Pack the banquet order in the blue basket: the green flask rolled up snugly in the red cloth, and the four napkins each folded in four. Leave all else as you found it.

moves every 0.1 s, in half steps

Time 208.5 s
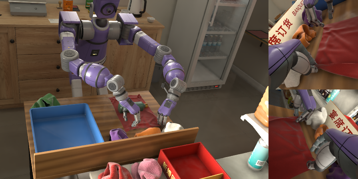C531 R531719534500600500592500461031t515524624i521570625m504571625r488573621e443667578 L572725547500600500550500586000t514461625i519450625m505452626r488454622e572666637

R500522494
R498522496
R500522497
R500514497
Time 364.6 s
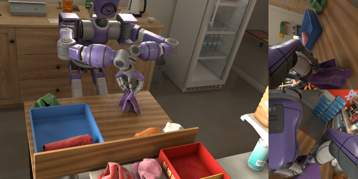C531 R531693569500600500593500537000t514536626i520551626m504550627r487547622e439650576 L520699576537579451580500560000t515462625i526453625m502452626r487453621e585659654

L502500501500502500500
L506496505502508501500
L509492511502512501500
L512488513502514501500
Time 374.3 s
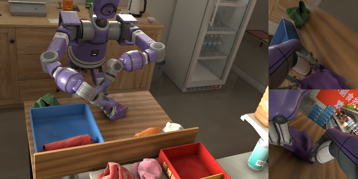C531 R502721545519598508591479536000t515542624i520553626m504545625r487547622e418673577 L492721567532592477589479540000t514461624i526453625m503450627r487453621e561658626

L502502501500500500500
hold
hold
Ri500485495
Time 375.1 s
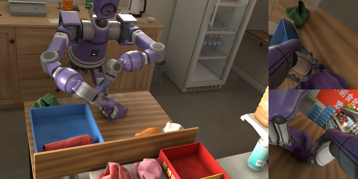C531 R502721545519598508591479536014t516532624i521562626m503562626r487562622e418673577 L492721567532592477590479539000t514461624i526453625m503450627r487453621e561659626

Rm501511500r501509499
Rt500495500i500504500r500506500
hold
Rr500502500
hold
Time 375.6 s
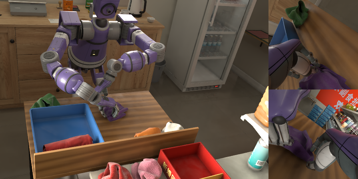C531 R502721545519598508591479536030t515524624i521569626m504569626r488570622e418673577 L492721567532592477589479540000t514461624i526453625m503450627r487453621e561659626

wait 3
R501498498e504492498
R500496497
R500494497
R500496497
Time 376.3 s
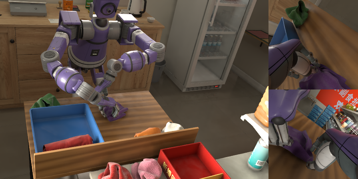C531 R502720544519598508591479536030t515524624i521569626m504569626r488570622e418672577 L492721567532592477589479540000t514461624i526453625m503450627r487453621e561658626

R499486492 L500498500
R499476489 L500496500
R495466485502502501500 L500494500500498500500
R494460482503506503500 L500490500500496503500
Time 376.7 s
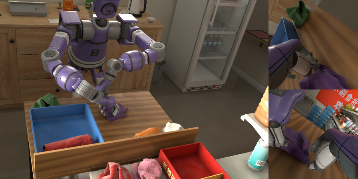C531 R502716542519598508591479536030t515524624i521569626m504569626r488570622e419670577 L492720567532592477589479540000t514461624i526453625m503450627r487453621e561658626

R490456481506516508500 L507480501499490507500
R487454478511526512500 L519468503498482511500
R484452478514530515500 L529454506497480513500
R483448477515530516500e498458496 L535444509498480514500
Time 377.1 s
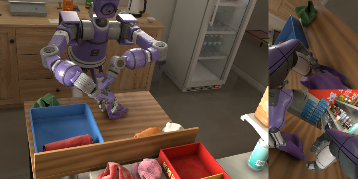C531 R499706538513598513597484520030t515524624i521569626m504569626r488570622e419664576 L495714568528594478586486549000t514461624i526453625m503450627r487453621e565656629

R483448477515530516500e500458497 L540436511498480514500
R481448479515532516500e500460497 L545430512498480514500
R482452481515532516500e497460500 L546430511498480514500
R482454484515530513500 L543434508498480514500
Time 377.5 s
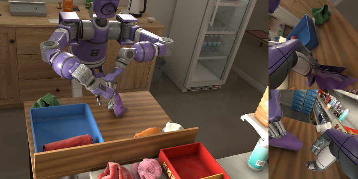C531 R495696534506598521600495497030t515524624i521569626m504569626r488570622e418655575 L504700570521596480579496561000t514461624i526453625m503450627r487453621e574652638

R485462490516528506500 L539442507498476511500
R487466494518528500500 L536446505501474508500
R483468498518530494500 L534448503503472508500
R482468503519530490500 L533448502505470507500
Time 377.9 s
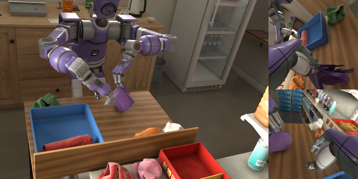C531 R492688533510594532597498475030t515524624i521569626m504569626r488570622e415652576 L511689572516597484567501574000t514461624i526453625m503450627r487453621e578648644

R481470510520528489500 L531450501503470505500e508470515
R481472513520528489500 L533450499503470505500
R478474516520530489500 L533452499505470507500
R480476517520530489500 L533454499505470507500
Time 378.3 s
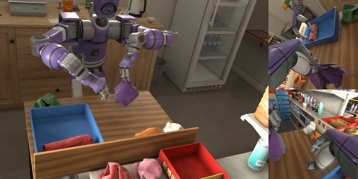C531 R489682536525588541589495455030t515524624i521569626m504569626r488570622e404652578 L518678572515598490549501587000t514461624i526453625m503450627r487453621e579642646

R481476518520528489500 L533452499503470505500
R480478520522528490500 L534450498503470505500
R481480518522528490500 L531454498503470505500
R484482518520530489500 L531454498505470507500e498472509
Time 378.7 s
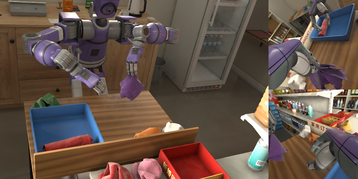C531 R485677540541578547578497437030t515524624i521569626m504569626r488570622e393652582 L525669572512599495529501596000t514461624i526453625m503450627r487453621e579637648

R487484518518528489500e453494523 L531452498503470508500e496468510
R488486516518526489500e459492523 L530452499501470508500
R493486515515526486500 L530452499499468510500
R495488515512524486500 L528456498499468513500
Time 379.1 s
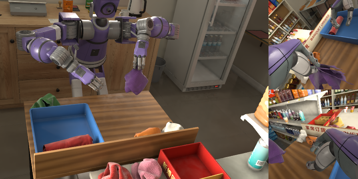C531 R484673543557568546564499423030t515524624i521569626m504569626r488570622e384651587 L531659572506600498507501600000t514460624i526453625m503450627r487453621e579631650

R498490514509522487500 L528456498499466513500
R501488517510522485500 L530452496498466514500
R504492517507522485500 L528454498498466514500
R507492517509524487500 L528456498498466514500
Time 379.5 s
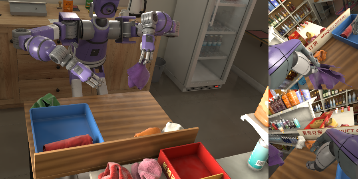C531 R484671546570559540550499414030t515524624i521569626m504569626r488570622e378652592 L536649571496600498483501599000t514460624i526453625m503450627r487453621e579628652

R510494516509524487500 L525456498498466514500
R510496516509520487500 L523458498498468514500
R506496511506512490500 L514474499498480509500
hold
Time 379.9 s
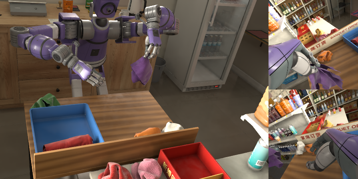C531 R486669549579551533538500408030t515524624i521569626m504569626r488570622e374651594 L540642571487599495464500593000t514460624i526453625m503450627r487453621e578625653

hold
hold
L500500500
hold
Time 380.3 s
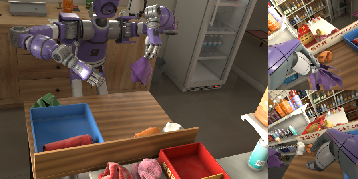C531 R487669549580550533538500407030t515524624i521569626m504569626r488570622e374651594 L541642571487599495463500593000t514460624i526453625m503450627r487453621e578625653

hold
hold
hold
hold
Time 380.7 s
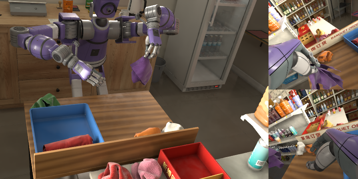C531 R487669549580550533538500407030t515524624i521569626m504569626r488570622e374651594 L541641571487599495463500593000t514460624i526453625m503450627r487453621e578625653

hold
hold
hold
hold
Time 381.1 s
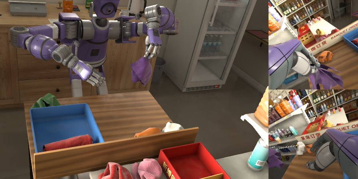C531 R487669549580550533538500407030t515524624i521569626m504569626r488570622e374651594 L541641571487599495463500593000t514460624i526453625m503450627r487453621e578625653

hold
hold
hold
hold
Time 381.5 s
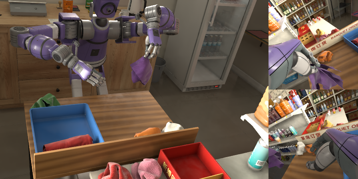C531 R487669549580550533538500407030t515524624i521569626m504569626r488570622e374651594 L541641571487599495463500593000t514460624i526453625m503450627r487453621e578625653

R502500501498502499500 L500500500500498500500
R508494509496506499500 L499498502500488500500
R514488517494510498500 L496498502500480500500
R517482523493510496500 L496496502500476500500
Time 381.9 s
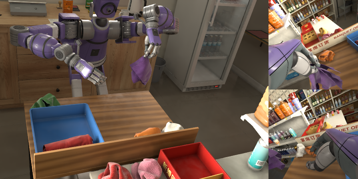C531 R489668551582550528533497406030t515524624i521569626m504569626r488570622e374650595 L540641571488599493455500589000t514460624i526453625m503450627r487453621e577624652

R517484523491510495500e500486503 L496498502500474500500
R520484523491512495500 L496496502500472500500
R520482523491512495500 L496496502500472500500
R520484523494512495500 L497498503500474500500e482480493
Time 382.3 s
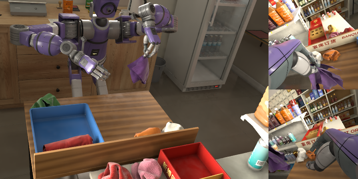C531 R493664556586549518526490404030t515524624i521569626m504569626r488570622e374648595 L539641571489599491438500579000t514460624i526453625m503451627r487453621e574621650

R519482521494512495500 L496498502500476500500
R519484521493512496500 L496496502500474500500
R519482521491512495500 L496496502500474500500
R519484521491512495500 L496498502501474498500
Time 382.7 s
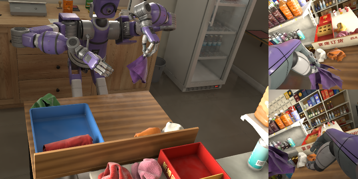C531 R496661559588547509518485403030t515524624i521569626m504569626r488570622e376651593 L539640572490599489426500568000t514460624i526453625m503451627r487453621e571618648

R519482521491512495500 L496498502501474498500
R520482523491510495500e522498484 L496498502500474500500
R520484523493510496500 L496498502500474500500
R520484523493512496500 L496496502500474500500
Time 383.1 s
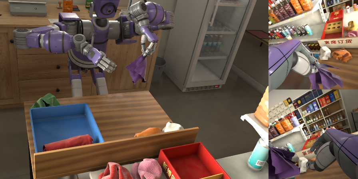C531 R501657564590544498509478403030t515524624i521569626m504569626r488570622e380651590 L538640572493599488414500551000t514460624i526453625m503451627r487453621e567616645

R520486523493512496500 L496496502500474500500
R519486521491512495500 L496498502500476500500
R519484521492510493500 L496498502500476500500
R512488513495506496500 L499498502500484500500
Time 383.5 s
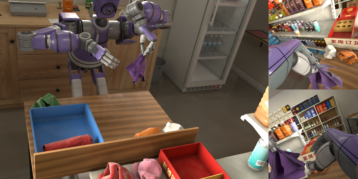C531 R504654568591540489500473404030t515524624i521569626m504569626r488570622e387651585 L537639572495599487406500535000t514460624i526453625m503451627r487453621e563614642

hold
R500500500 L500500500
hold
hold
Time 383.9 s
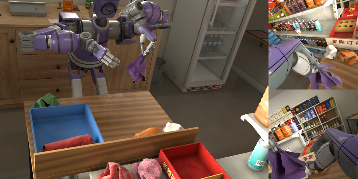C531 R505654568591540488500472404030t515524624i521569626m504569626r488570622e388651585 L537639572495599487406500534000t514460624i526453625m503451627r487453621e563614642

hold
R500502500
R501502498
hold
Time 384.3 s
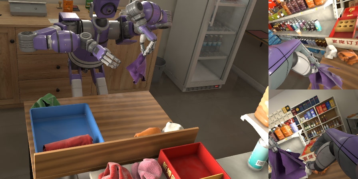C531 R505654568591540488500472404030t515524624i521569626m504569626r488570622e388651585 L537639572495599487406500534000t514460624i526453625m503451627r487453621e563614642

hold
hold
hold
hold
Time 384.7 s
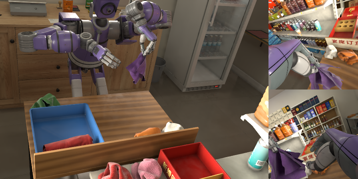C531 R505654568591540488500472404030t515524624i521569626m504569626r488570622e388652585 L537639572495599487406500534000t514460624i526453625m503451627r487453621e563614642

hold
hold
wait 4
R508504499506496500500t500502499i500497499m500498499r500498500
R517508499511492499500t500508499i500494499m500497499
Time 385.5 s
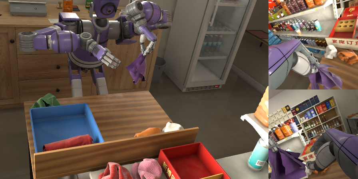C531 R505654568591540490501474404029t516524624i521568626m504569625r488569622e388652584 L537639572495599487406500534000t514460624i526453625m503451627r487453621e563614642

R523510498516488500500t500501500i500498500m500499500r500498500
R523510501516488500500t500506499i500496499m500498500
R523510501513490498500t499498501i500502500m500500501e512494495
R521510500510494498500
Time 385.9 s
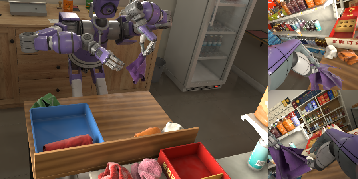C531 R510656568592540501508484402020t515530624i521564625m504566625r488567622e390651583 L537639572495599487406500534000t514460624i526453625m503451627r487453621e563614642

R521510500506496500500 L500500500
R523508501t500499500m500500499
R523510501
R523510501
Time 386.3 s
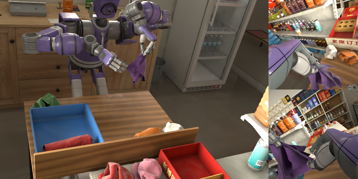C531 R515658569592540504510486401025t515527624i521567625m504567625r488567622e395652581 L537639572495599487406500534000t514460624i526453625m503451627r487453621e562614642

R521510500
R521508500
R513506501
hold
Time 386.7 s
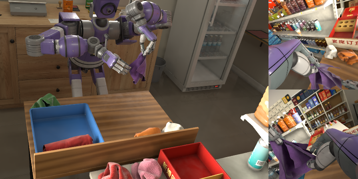C531 R519660569592540504510486401025t515527624i521567625m504567625r488567622e399653580 L537639572495599487406500534000t514460624i526453625m503451627r487453621e562614642

R500500500
hold
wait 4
R500498500
hold
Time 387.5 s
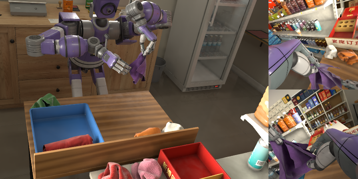C531 R519660569592540504510486401025t515527624i521567625m504567625r488567622e399653580 L537639572495599487406500534000t514460624i526453625m503451627r487453621e563614642

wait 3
Rt500505500i500496500m500496500r500495500
hold
Rt500505500i500495500m500496500r500495500
Rt500504500i500495500m500496500r500495500
